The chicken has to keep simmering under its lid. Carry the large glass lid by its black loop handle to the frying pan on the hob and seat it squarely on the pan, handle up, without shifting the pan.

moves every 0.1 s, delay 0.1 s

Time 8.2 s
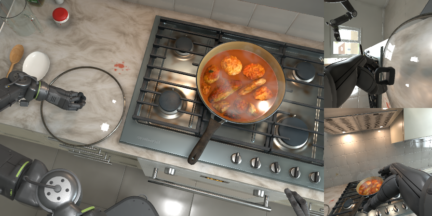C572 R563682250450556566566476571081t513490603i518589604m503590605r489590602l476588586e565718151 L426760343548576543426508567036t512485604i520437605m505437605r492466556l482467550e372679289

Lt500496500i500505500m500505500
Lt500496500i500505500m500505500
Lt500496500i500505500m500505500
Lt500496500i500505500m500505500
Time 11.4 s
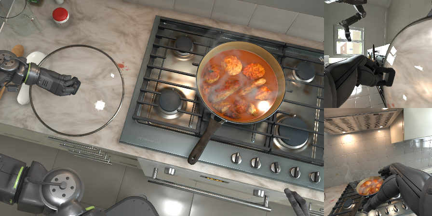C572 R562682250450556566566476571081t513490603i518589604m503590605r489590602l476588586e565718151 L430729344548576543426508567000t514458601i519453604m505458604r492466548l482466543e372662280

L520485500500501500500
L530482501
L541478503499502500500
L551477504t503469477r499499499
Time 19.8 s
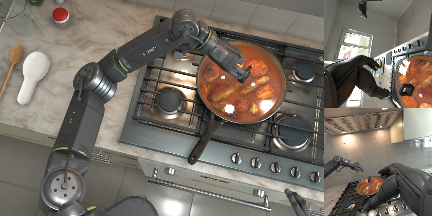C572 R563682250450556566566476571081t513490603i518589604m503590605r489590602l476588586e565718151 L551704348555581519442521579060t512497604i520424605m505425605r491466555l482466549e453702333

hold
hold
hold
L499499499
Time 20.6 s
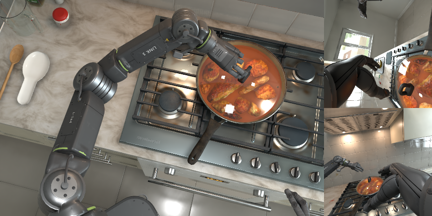C572 R563682250450556566566476571081t513490603i518589604m503590605r489590602l476588586e565718151 L551704348555581519442521579060t512497604i520424605m505425605r491466555l482466549e453702333

hold
hold
hold
hold
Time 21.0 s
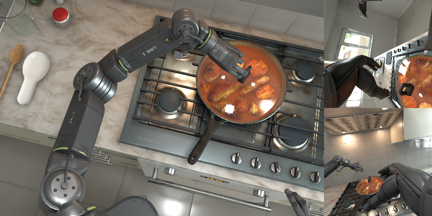C572 R563682250450556566566476571081t513490603i518589604m503590605r489590602l476588586e565718151 L551704348555581519442521579060t512497604i520424605m505425605r491466555l482466549e453702333

hold
hold
hold
hold
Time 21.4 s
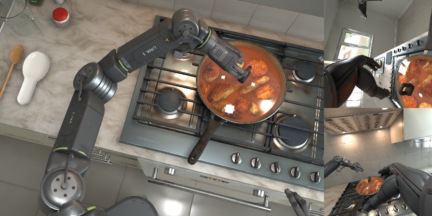C572 R563682250450556566566476571081t513490603i518589604m503590605r489590602l476588586e565718151 L551704348555581519442521579060t512497604i520424605m505425605r491466555l482466549e453702333

hold
hold
hold
hold
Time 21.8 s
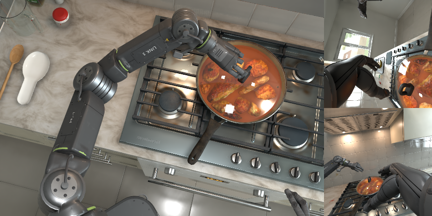C572 R563682250450556566566476571081t513490603i518589604m503590605r489590602l476588586e565718151 L551704348555581519442521579060t512497604i520424605m505425605r491466555l482466549e453702333

done
